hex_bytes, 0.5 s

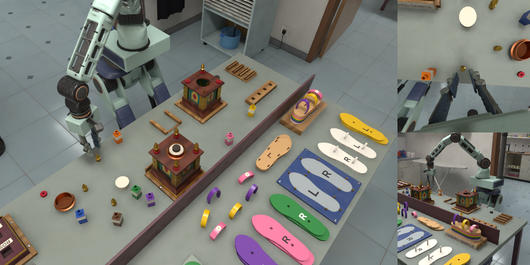R -339 881 682, 0 100 0, -39 0 -92, 32. Base. Camera 1746, 4 75 66, 100 -6 0

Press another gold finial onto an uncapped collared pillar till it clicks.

8037D4909800800800C3B800800800
